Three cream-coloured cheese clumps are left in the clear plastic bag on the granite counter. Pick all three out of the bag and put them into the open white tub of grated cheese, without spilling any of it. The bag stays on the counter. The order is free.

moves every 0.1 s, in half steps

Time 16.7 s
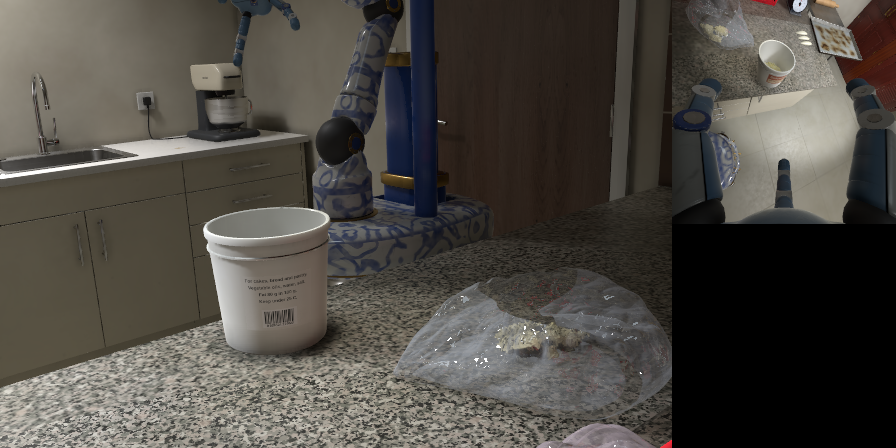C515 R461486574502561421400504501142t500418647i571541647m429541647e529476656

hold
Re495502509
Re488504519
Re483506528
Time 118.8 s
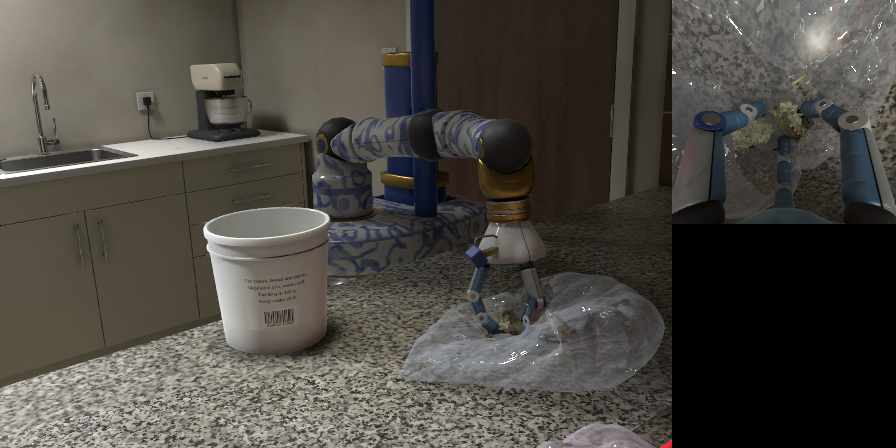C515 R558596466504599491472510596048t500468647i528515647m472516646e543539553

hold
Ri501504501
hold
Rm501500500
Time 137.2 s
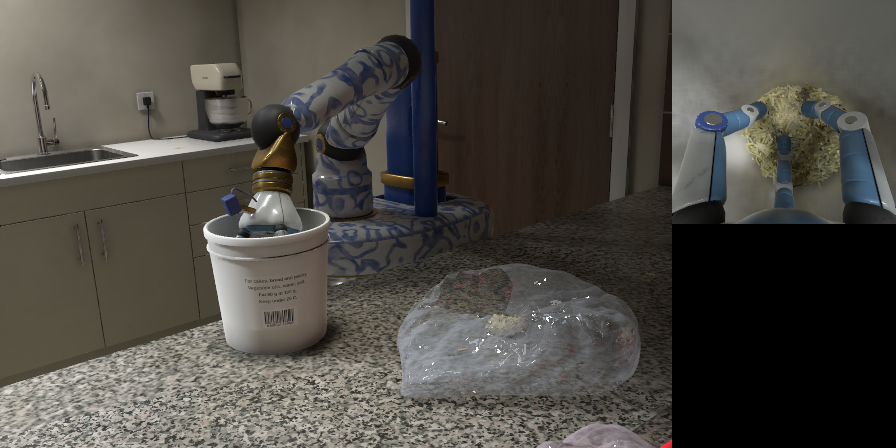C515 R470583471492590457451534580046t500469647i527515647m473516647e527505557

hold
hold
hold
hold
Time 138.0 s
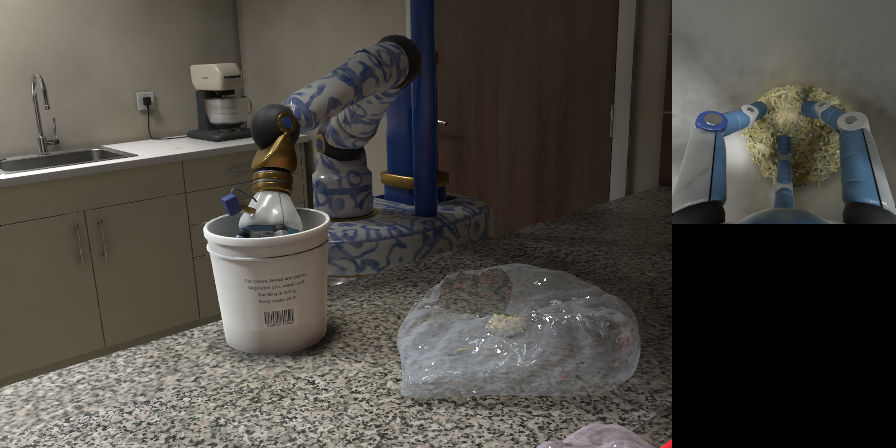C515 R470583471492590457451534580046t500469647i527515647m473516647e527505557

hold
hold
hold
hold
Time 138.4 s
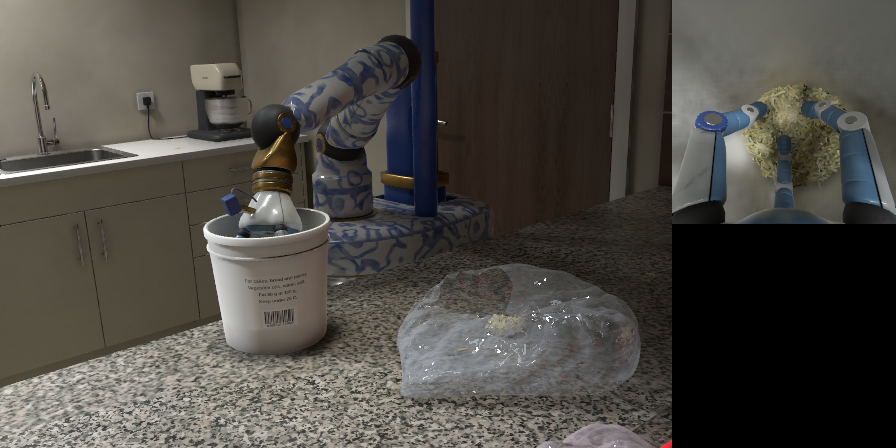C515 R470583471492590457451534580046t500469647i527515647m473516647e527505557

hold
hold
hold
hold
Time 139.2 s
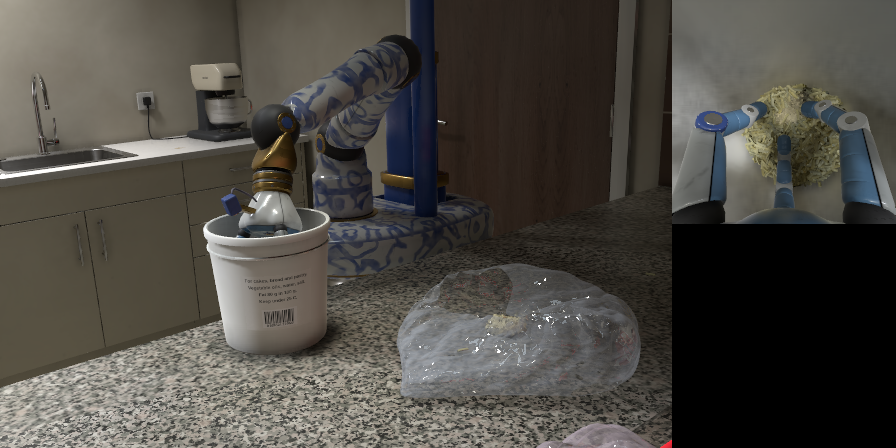C515 R470583471492590457451534580046t500469647i527515647m473516647e527505557

hold
hold
hold
hold
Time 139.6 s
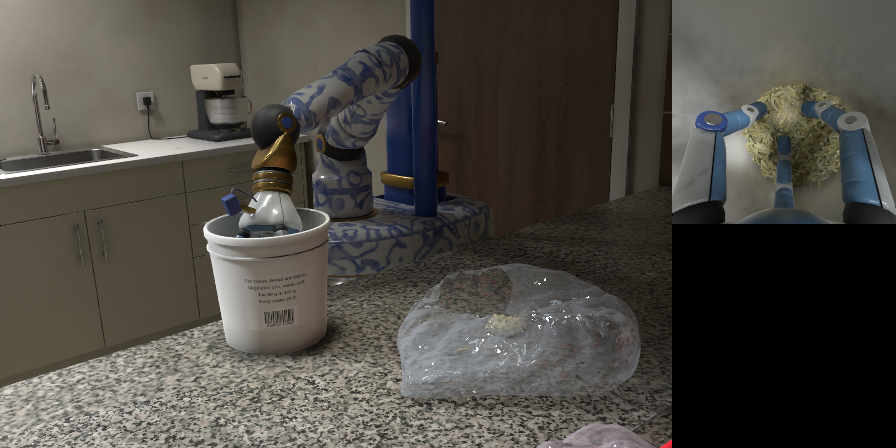C515 R470583471492590457451534580046t500469647i527515647m473516647e527505557

hold
hold
hold
hold
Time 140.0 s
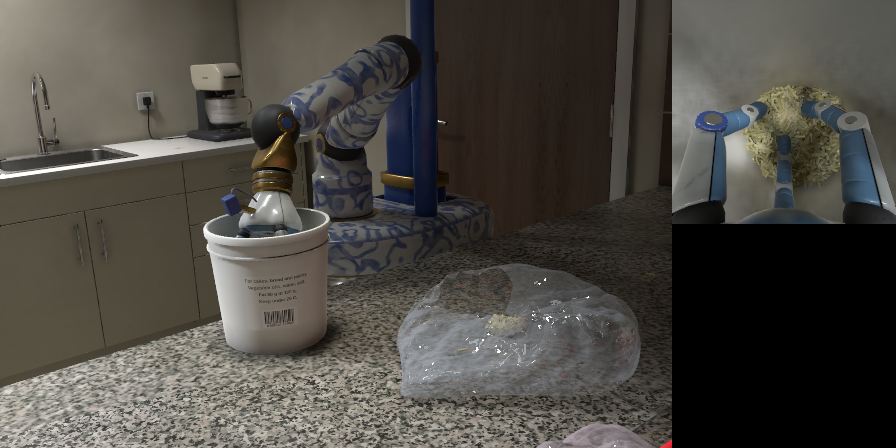C515 R470583471492590457451534580046t500469647i527515647m473516647e527505557

hold
hold
hold
hold
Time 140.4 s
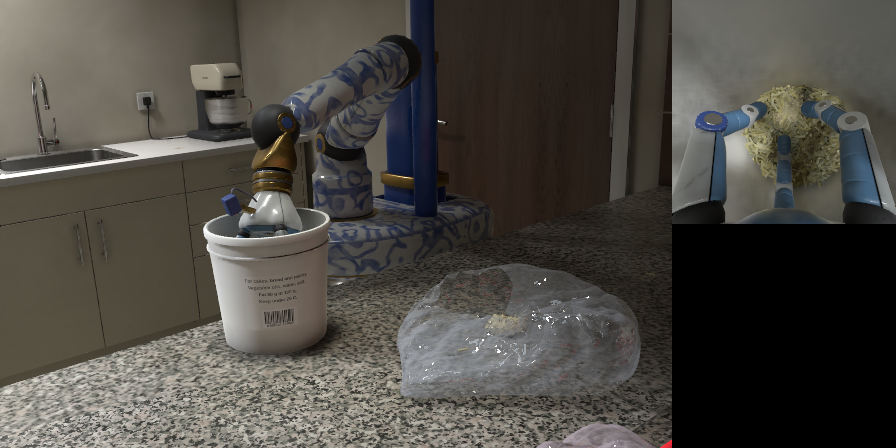C515 R470583471492590457451534580046t500469647i527515647m473516647e527505557

hold
hold
hold
hold
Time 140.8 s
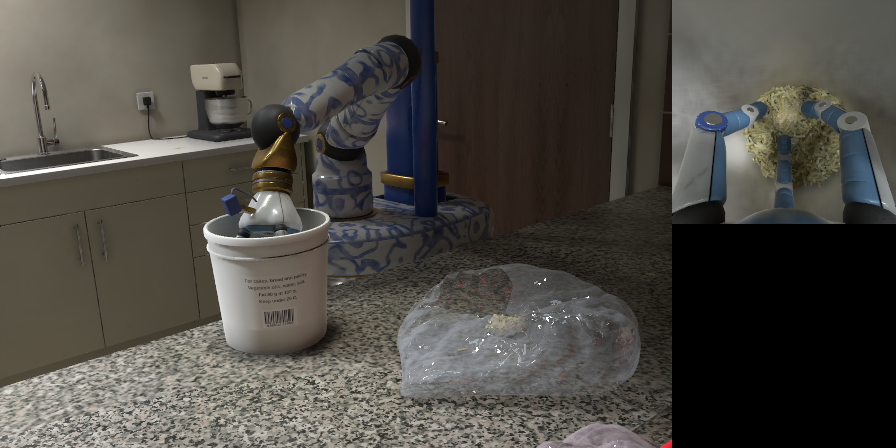C515 R470583471492590457451534580046t500469647i527515647m473516647e527505557

hold
hold
hold
hold
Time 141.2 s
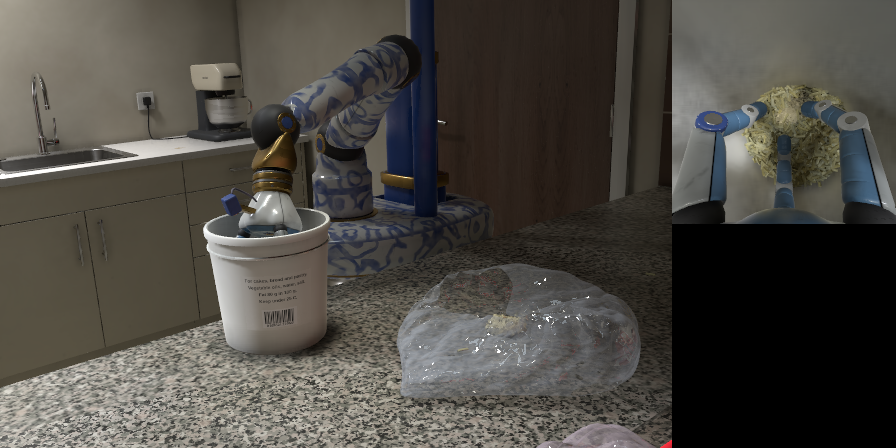C515 R470583471492590457451534580046t500469647i527515647m473516647e527505557

hold
hold
hold
hold
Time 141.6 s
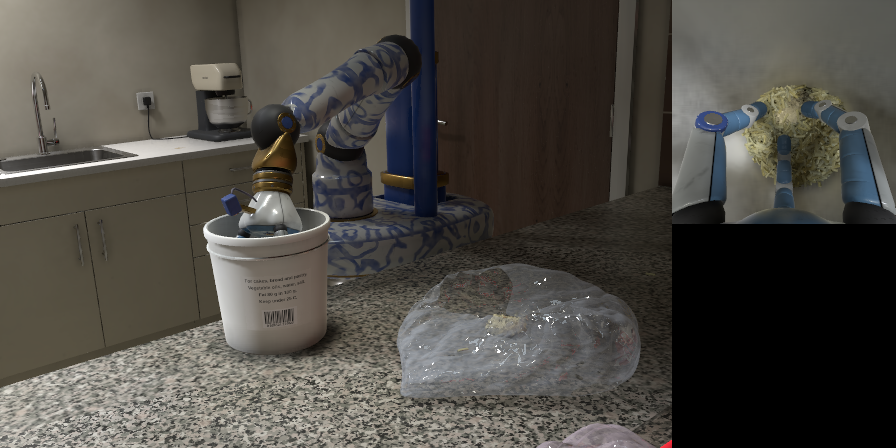C515 R470583471492590457451534580046t500469647i527515647m473516647e527505557

hold
hold
hold
hold
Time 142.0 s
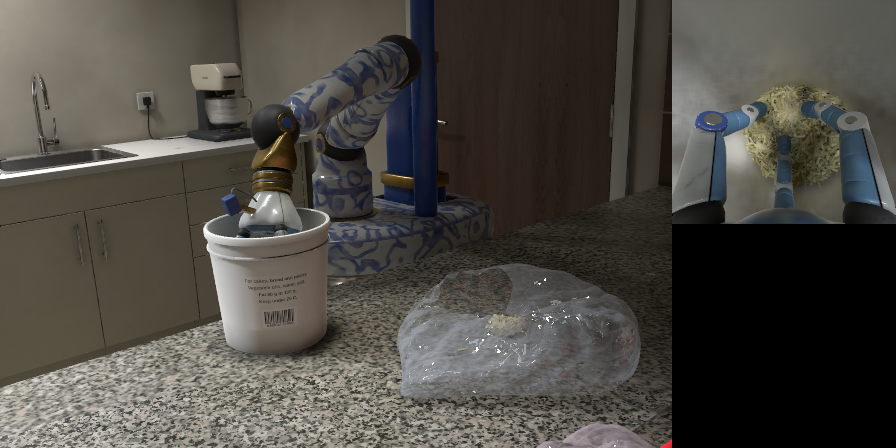C515 R470583471492590457451534580046t500469647i527515647m473516647e527505557

hold
hold
hold
hold
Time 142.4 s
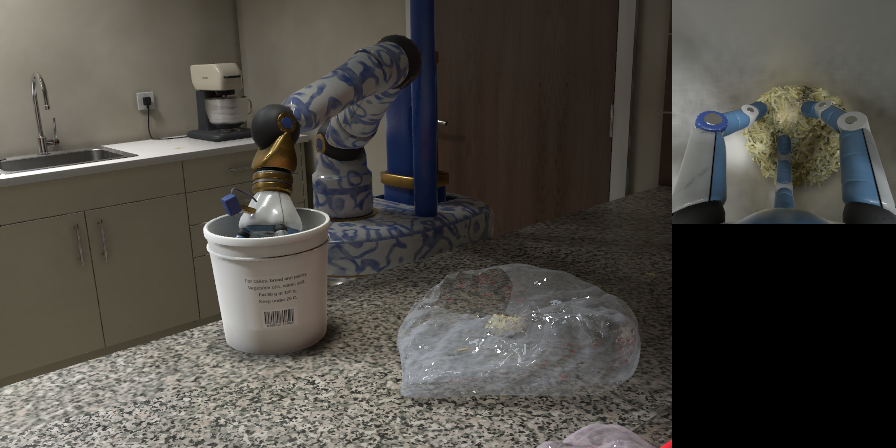C515 R470583471492590457451534580046t500469647i527515647m473516647e527505557

hold
hold
hold
hold
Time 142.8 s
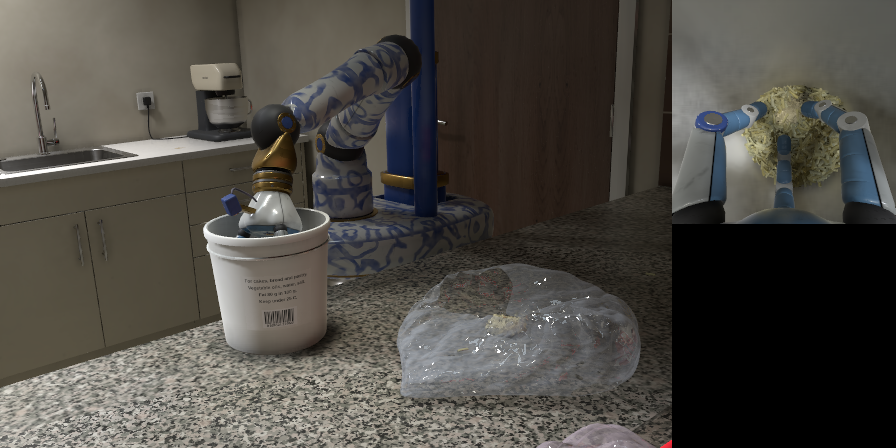C515 R470583471492590457451534580046t500469647i527515647m473516647e527505557

hold
hold
hold
hold
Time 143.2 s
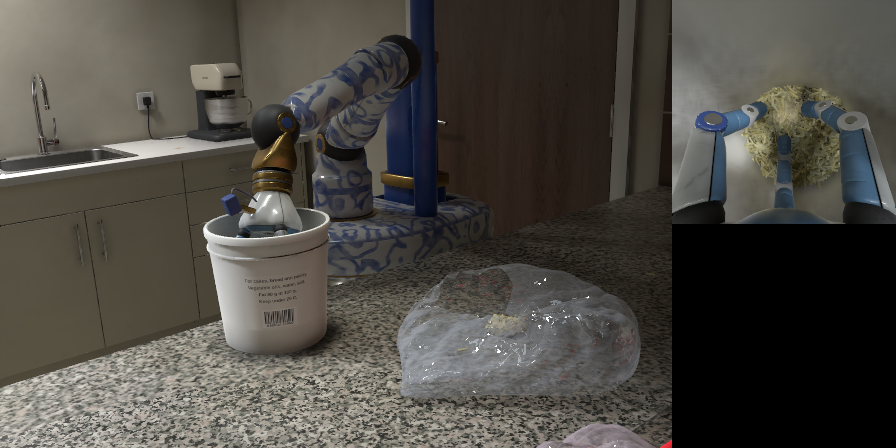C515 R470583471492590457451534580046t500469647i527515647m473516647e527505557

hold
hold
hold
hold
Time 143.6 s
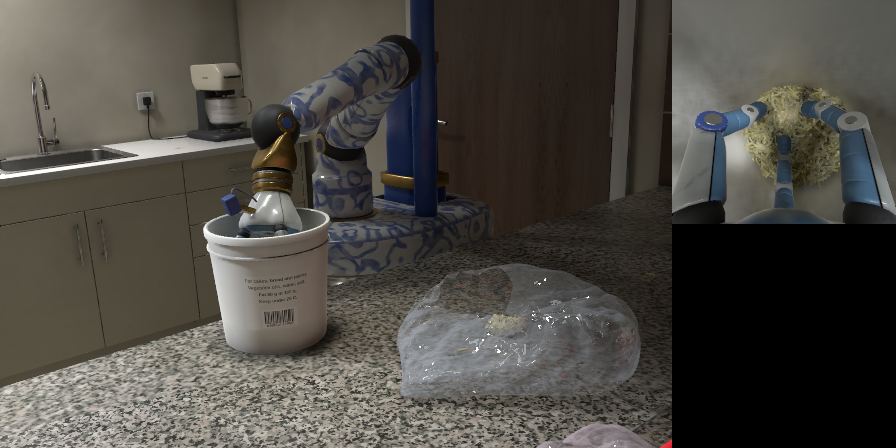C515 R470583471492590457451534580046t500469647i527515647m473516647e527505557

hold
hold
hold
hold
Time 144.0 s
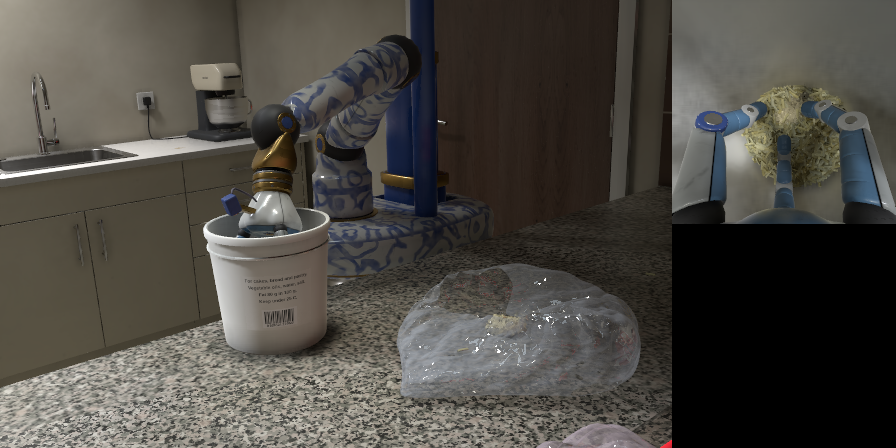C515 R470583471492590457451534580046t500469647i527515647m473516647e527505557

hold
hold
hold
hold
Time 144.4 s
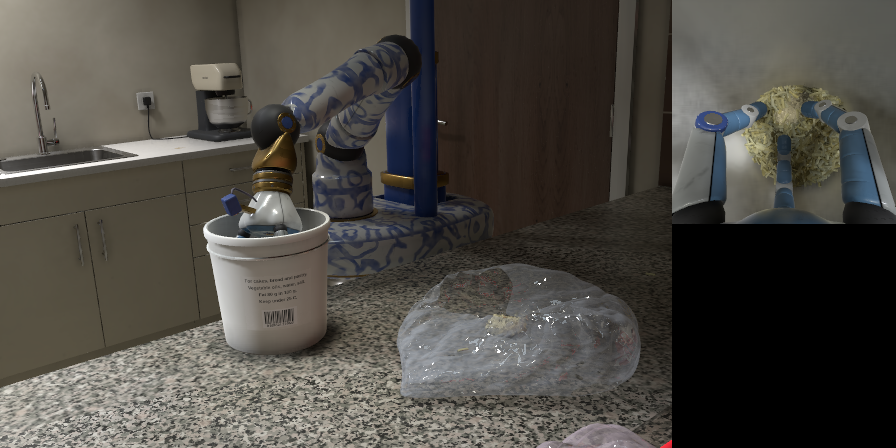C515 R470583471492590457451534580046t500469647i527515647m473516647e527505557

hold
hold
hold
hold
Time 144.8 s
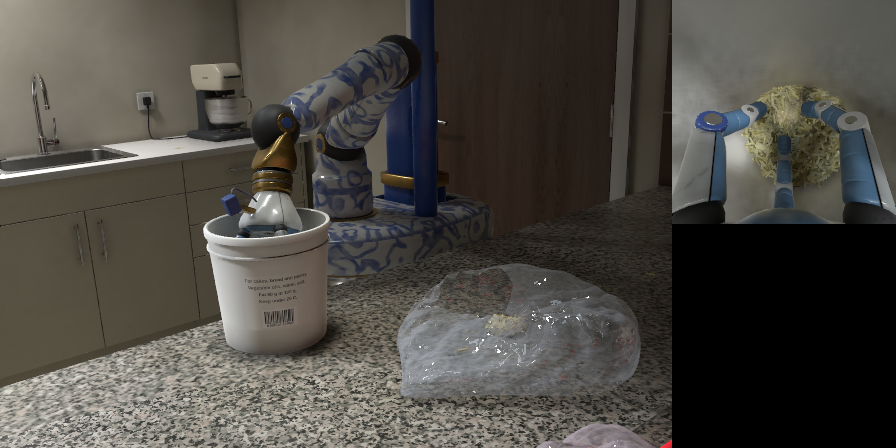C515 R470583471492590457451534580046t500469647i527515647m473516647e527505557

hold
hold
hold
hold
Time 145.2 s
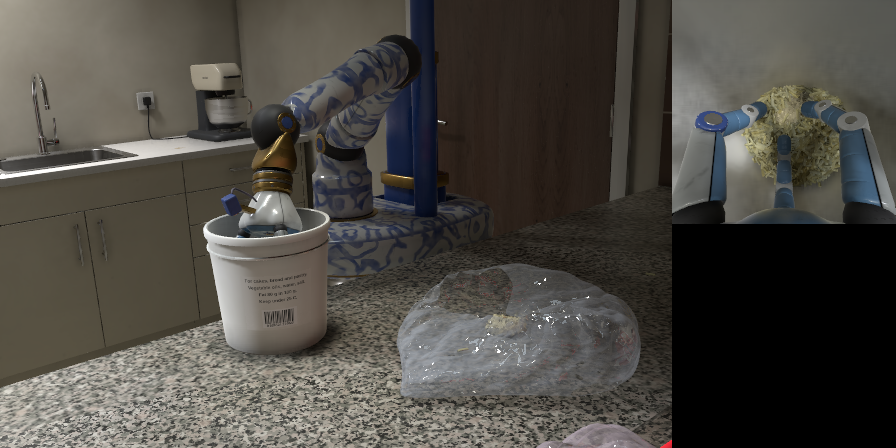C515 R470583471492590457451534580046t500469647i527515647m473516647e527505557

hold
hold
hold
hold
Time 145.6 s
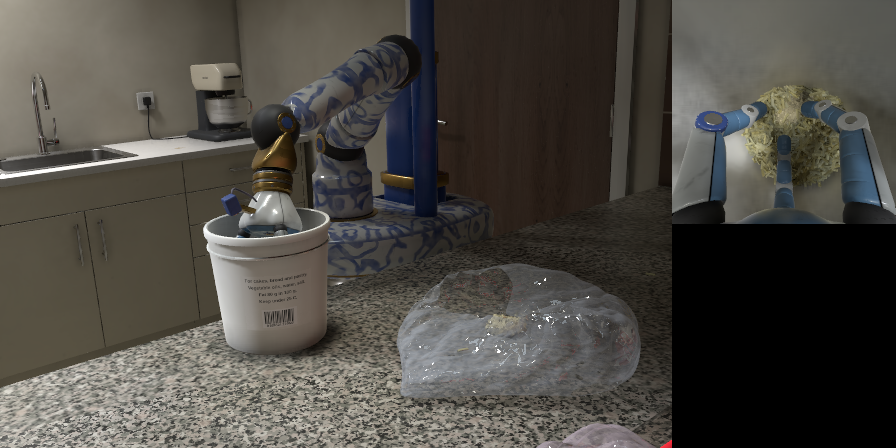C515 R470583471492590457451534580046t500469647i527515647m473516647e527505557

hold
hold
hold
hold
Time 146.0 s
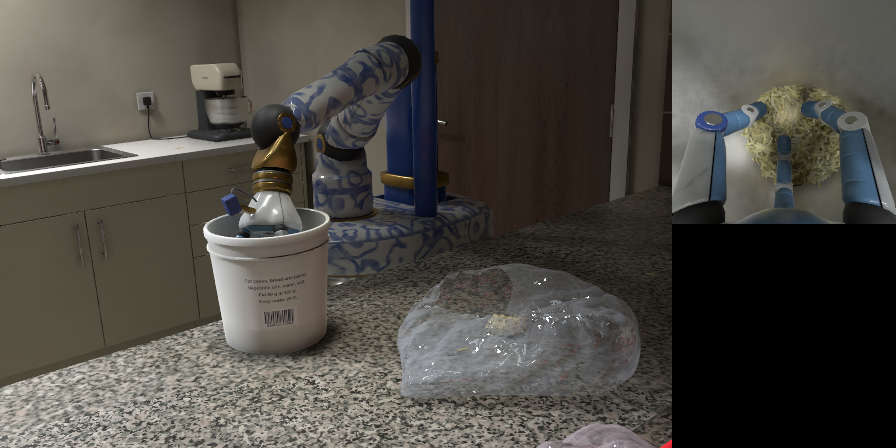C515 R470583471492590457451534580046t500469647i527515647m473516647e527505557

hold
hold
hold
hold
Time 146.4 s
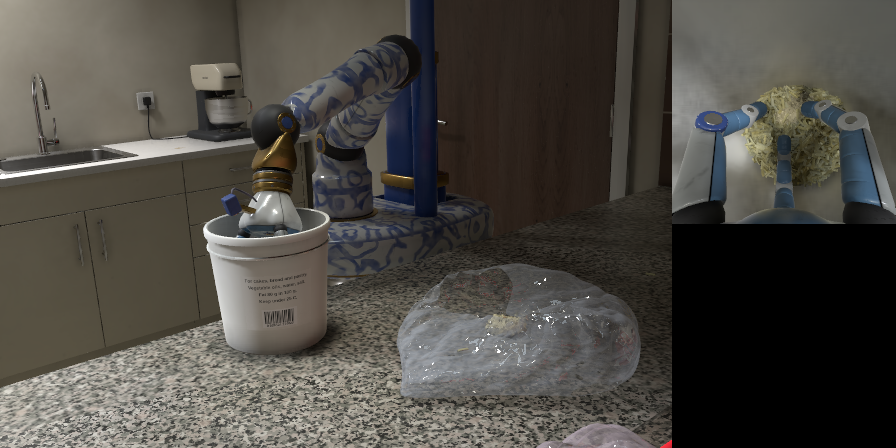C515 R470583471492590457451534580046t500469647i527515647m473516647e527505557

hold
hold
hold
hold
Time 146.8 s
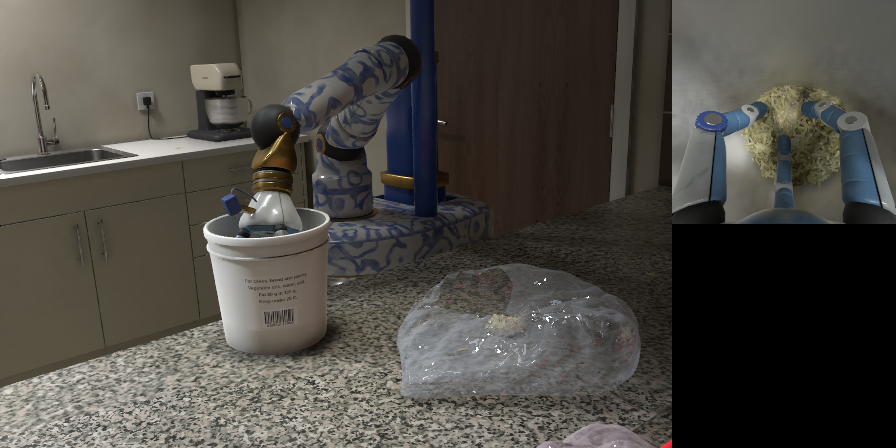C515 R470583471492590457451534580046t500469647i527515647m473516647e527505557

hold
hold
hold
hold
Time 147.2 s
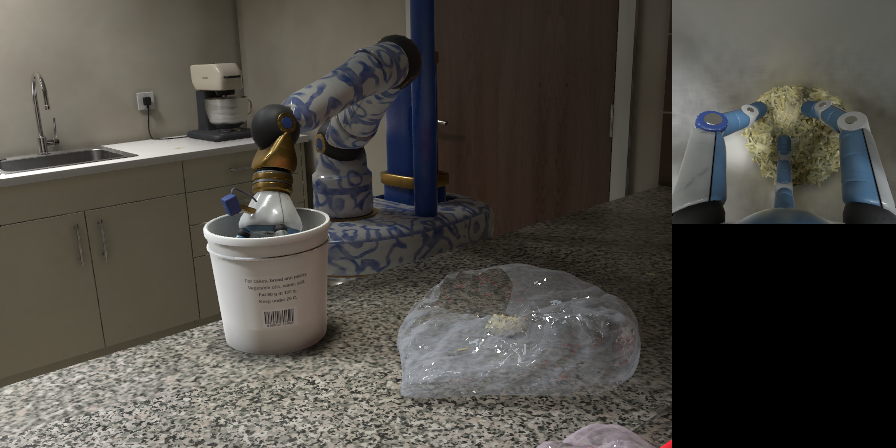C515 R470583471492590457451534580046t500469647i527515647m473516647e527505557

hold
hold
hold
hold
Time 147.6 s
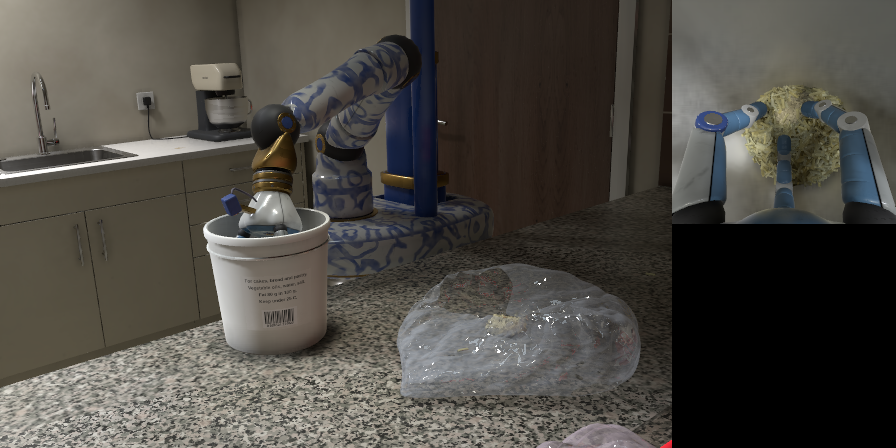C515 R470583471492590457451534580046t500469647i527515647m473516647e527505557

hold
hold
hold
hold
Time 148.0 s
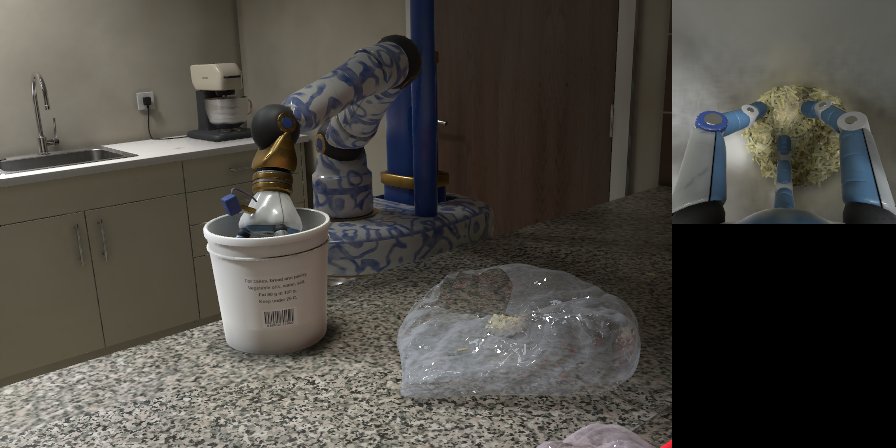C515 R470583471492590457451534580046t500469647i527515647m473516647e527505557

hold
hold
hold
hold
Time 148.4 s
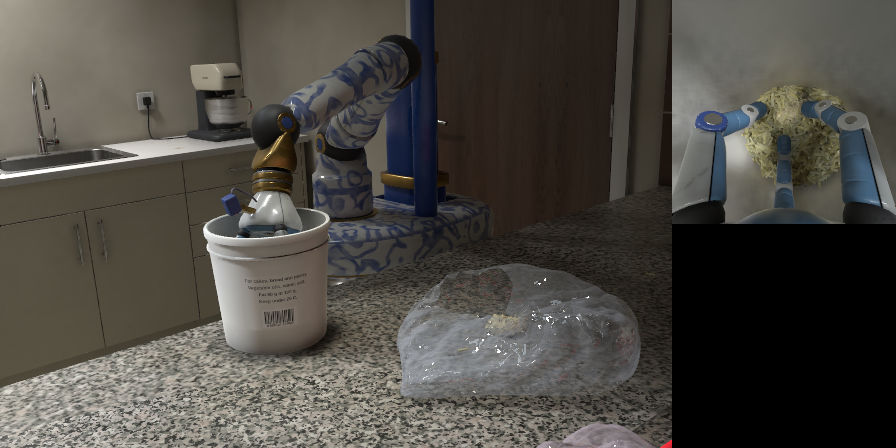C515 R470583471492590457451534580046t500469647i527515647m473516647e527505557

hold
hold
hold
hold
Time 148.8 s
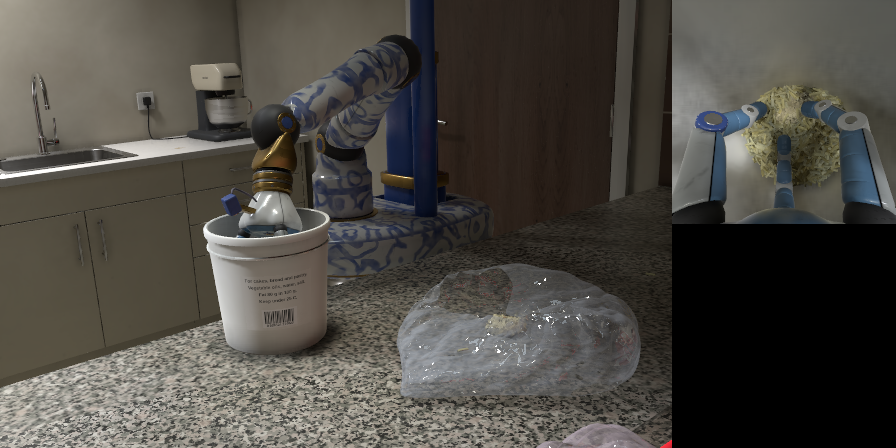C515 R470583471492590457451534580046t500469647i527515647m473516647e527505557

hold
hold
hold
hold
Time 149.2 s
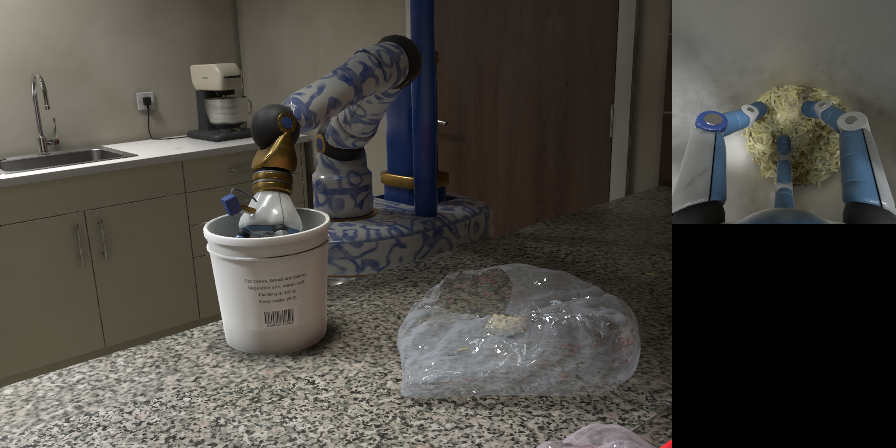C515 R470583471492590457451534580046t500469647i527515647m473516647e527505557

hold
hold
hold
hold
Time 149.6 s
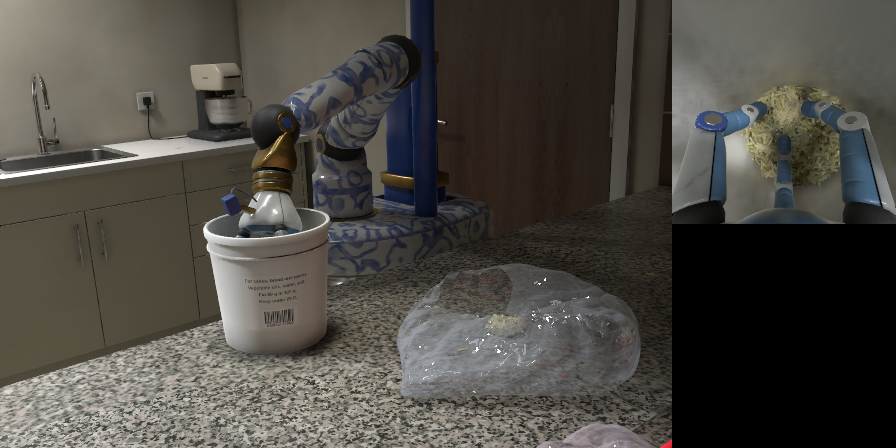C515 R470583471492590457451534580046t500469647i527515647m473516647e527505557

hold
hold
hold
hold
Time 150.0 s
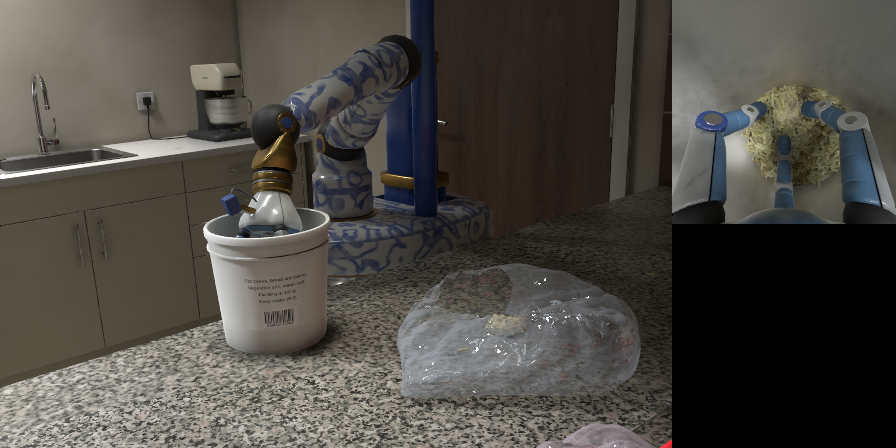C515 R470583471492590457451534580046t500469647i527515647m473516647e527505557

hold
hold
hold
hold
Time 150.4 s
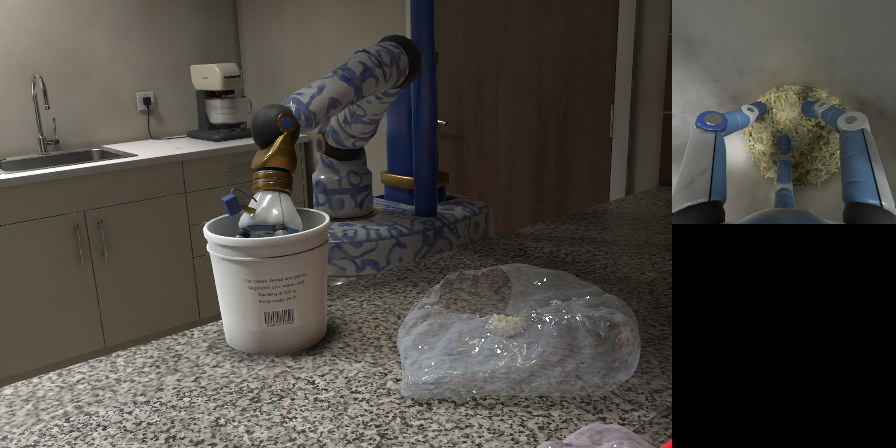C515 R470583471492590457451534580046t500469647i527515647m473516647e527505557

hold
hold
hold
hold
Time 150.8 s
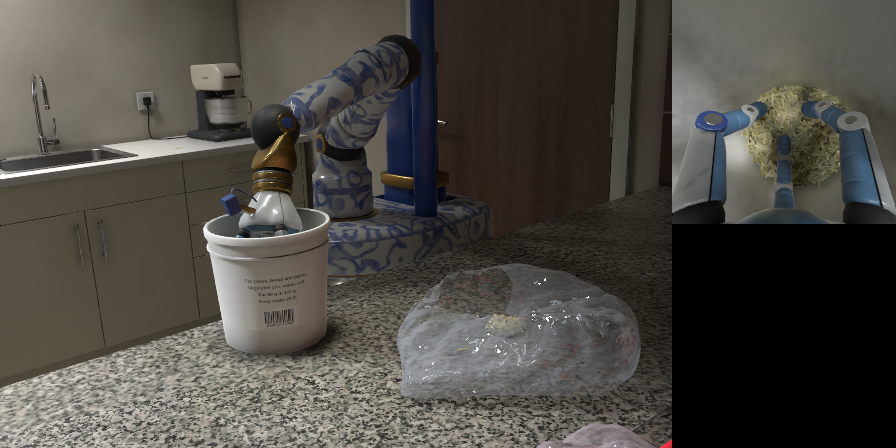C515 R470583471492590457451534580046t500469647i527515647m473516647e527505557

R500490500
R500478500
R500458500
R500442500e492476515
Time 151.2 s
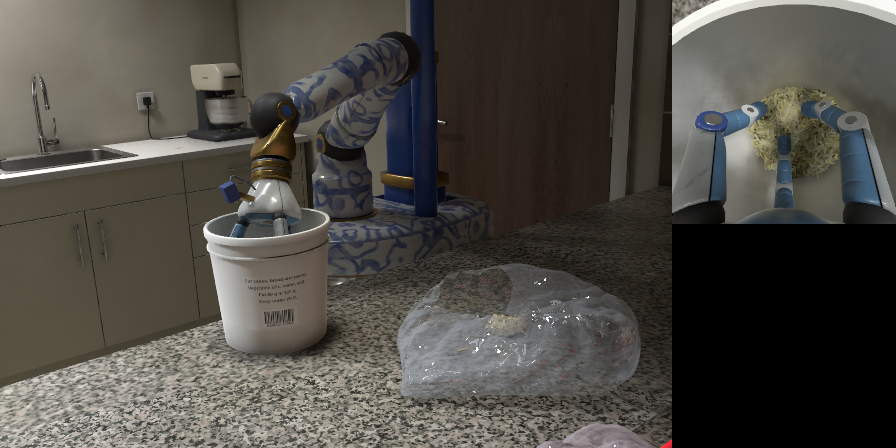C515 R470577471492590457451534580046t500469647i527515647m473516647e527504558

R500424500
R498414502498500498500
R500408502492500501500
R504410502488498501500
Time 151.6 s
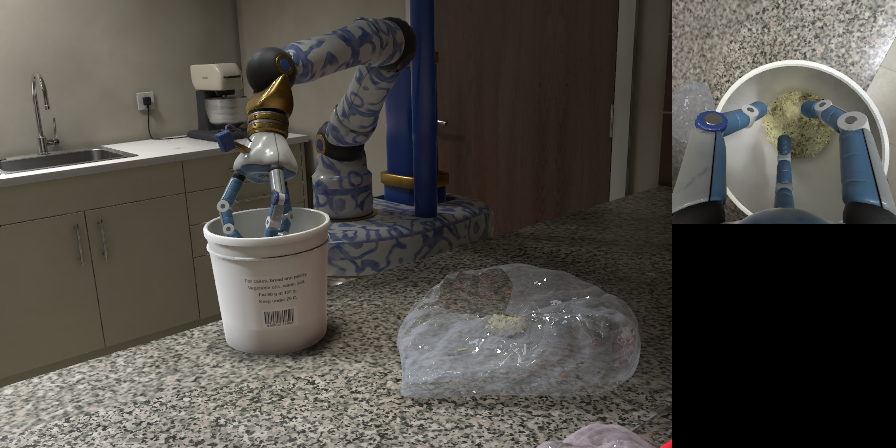C515 R470559471492588454451537579046t500469647i527515647m473516647e526497563

R521422504484496502500
R539436506480494502500
R563458507480492500500
R583478509484488498500
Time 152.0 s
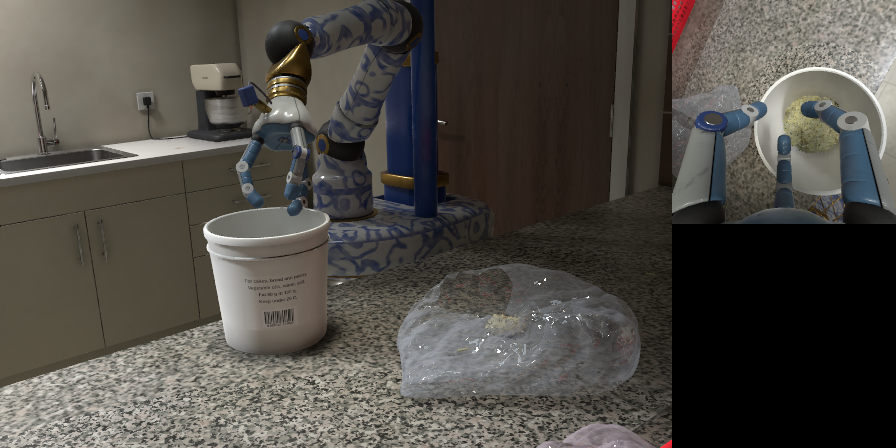C515 R480547471494581442447547571046t500469647i527515647m473516647e530489573

R598494509486486498500
R604500509486484498500
R608502510488482497500
R608504510490482499500
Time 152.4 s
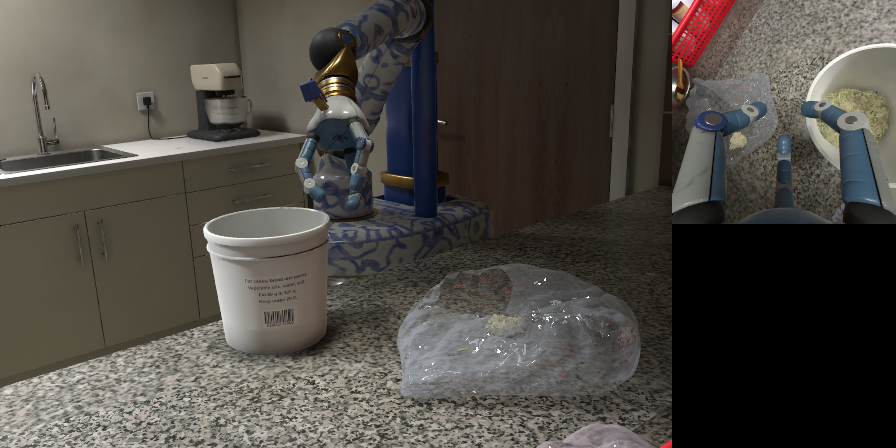C515 R502547473503575434440554559046t500469647i527515647m473516647e537485585

R606508511492484499500
R606516509494484497500
R604526509500484496500e506492521
R601532507504484498500e495490511
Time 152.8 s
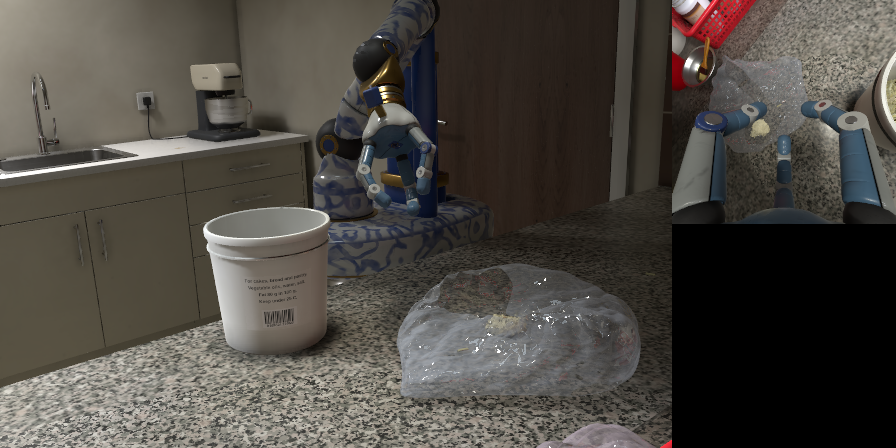C515 R524551475511573433434556550046t500469647i527515647m473516647e541483592

R599538507508484499500e496496500
R597542505510484499500e505506491
R589546502512484501500e518522484
R580548497516486500500e525532475
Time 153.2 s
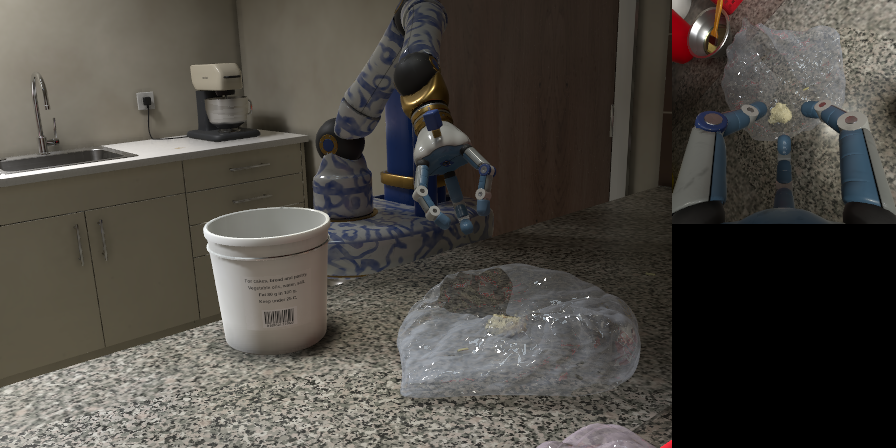C515 R544560475517578440429552547046t500469647i527515647m473516647e542484591

R563552489521490504500e534548460
R546556481525494505500
R528556477525496507500
R514550476523498506500
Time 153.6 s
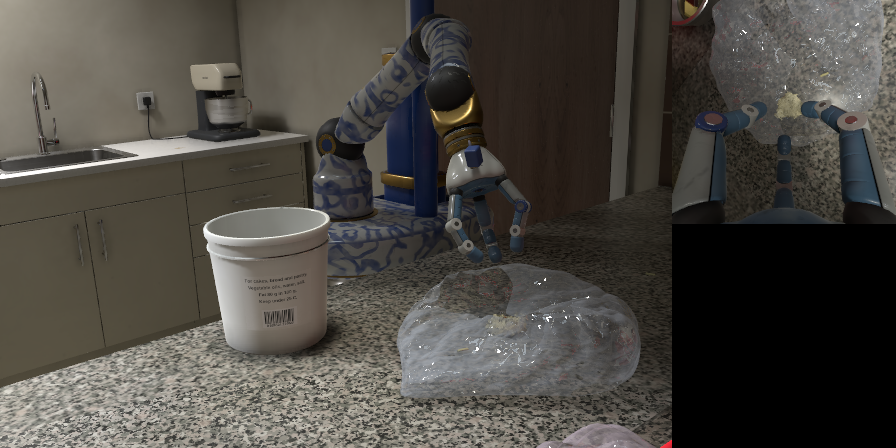C515 R552572472516588455425540552046t500469647i527515647m473516647e549496581

R506536481517498504500
R503522488510498503500
R501510494506500501500
R500502498
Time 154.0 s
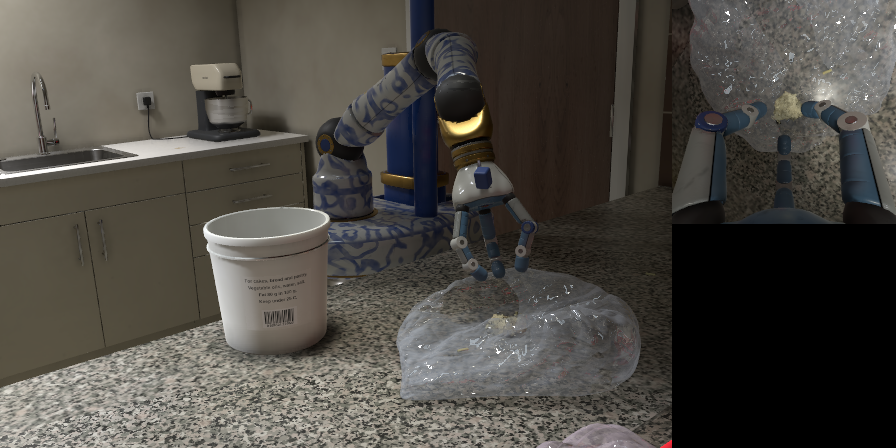C515 R553577470514592462424534555046t500469647i527515647m473516647e550503574

R500498500500500500500
hold
hold
hold
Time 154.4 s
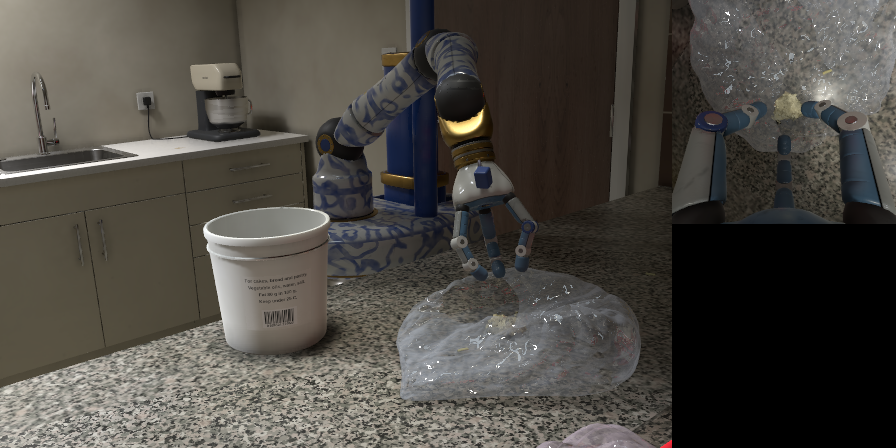C515 R553576470514592462424534555046t500469647i527515647m473516647e550503574

hold
hold
hold
hold
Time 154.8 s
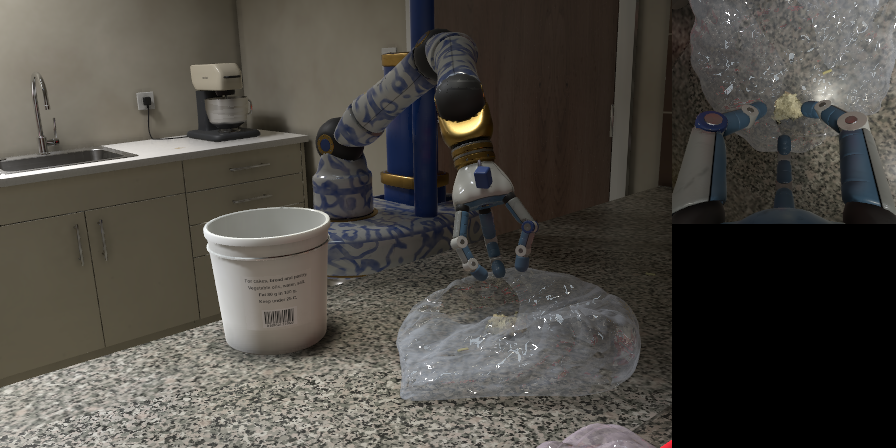C515 R553576470514591462424534555046t500469647i527515647m473516647e550503574

hold
hold
hold
hold
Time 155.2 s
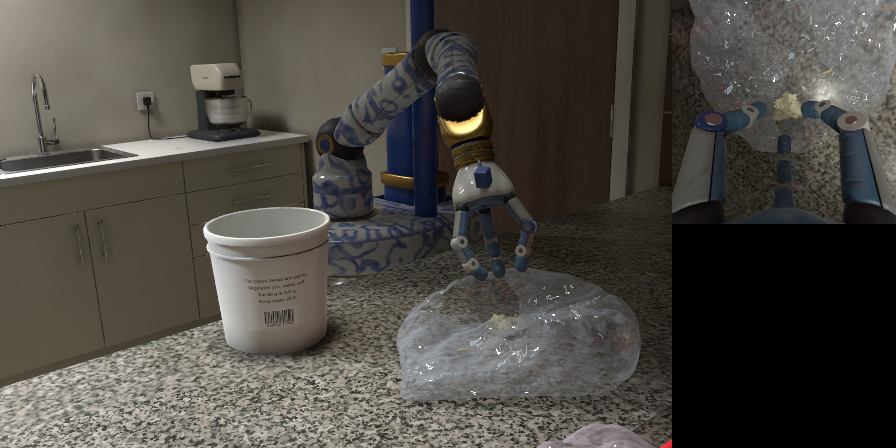C515 R553576470514591462424534555046t500469647i527515647m473516647e550503574

hold
hold
hold
hold
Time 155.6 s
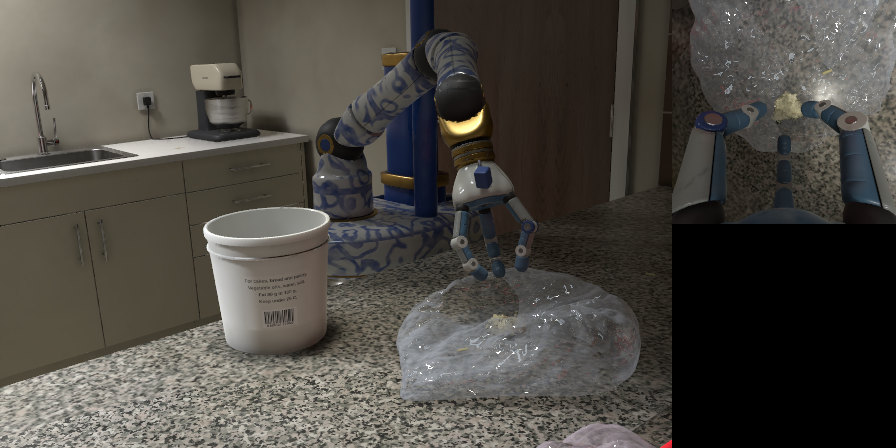C515 R553576470514591462424534555046t500469647i527515647m473516647e550503574

hold
hold
hold
hold
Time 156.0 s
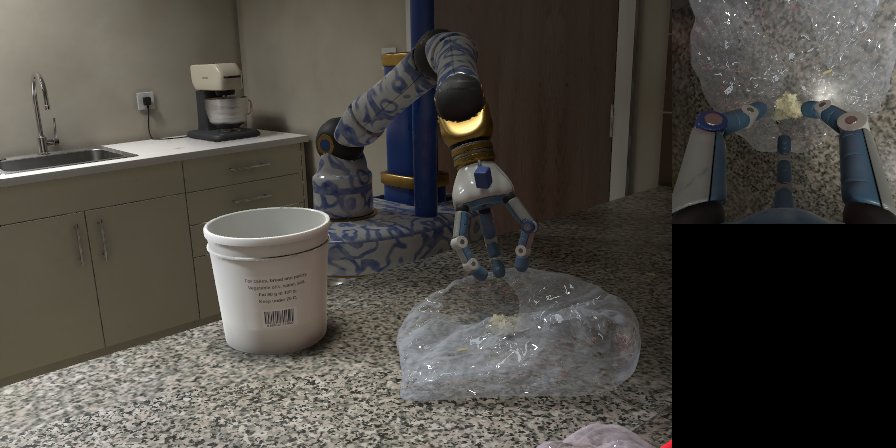C515 R553576470514591462424534555046t500469647i527515647m473516647e550503574

hold
hold
hold
hold
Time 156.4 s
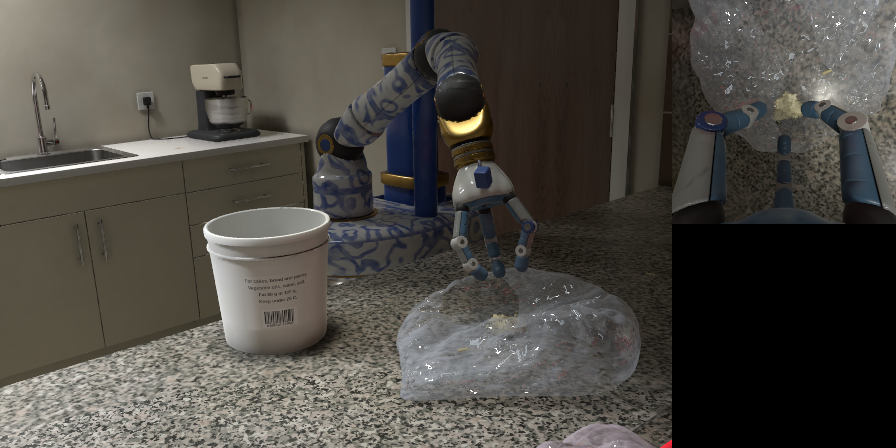C515 R553576470514591462424534555046t500469647i527515647m473516647e550503574

hold
hold
hold
hold
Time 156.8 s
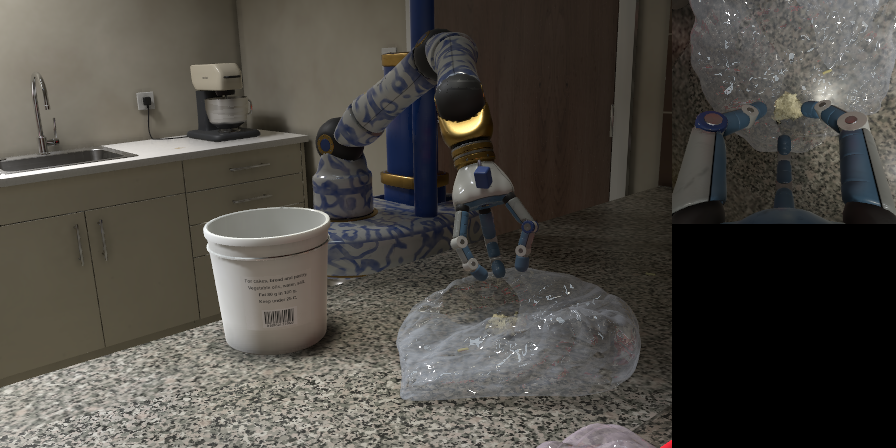C515 R553576470514591462424534555046t500469647i527515647m473516647e550503574

hold
hold
hold
hold
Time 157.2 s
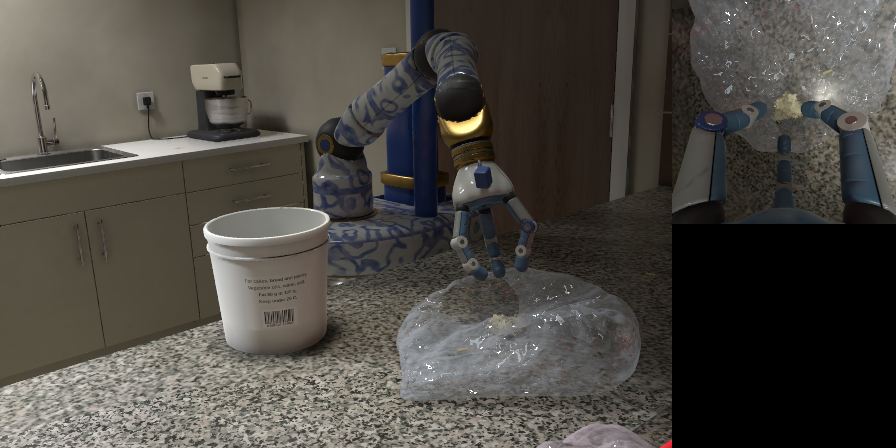C515 R553576470514591462424534555046t500469647i527515647m473516647e550503574

hold
hold
hold
hold
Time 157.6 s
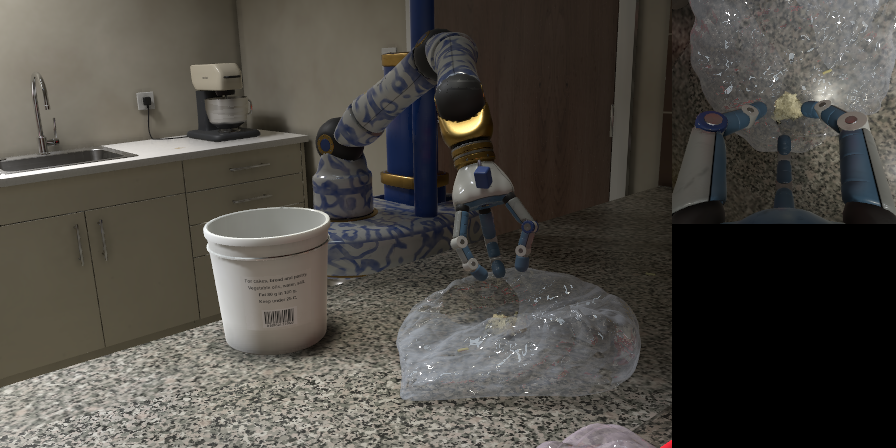C515 R553576470514591462424534555046t500469647i527515647m473516647e550503574

hold
hold
hold
hold
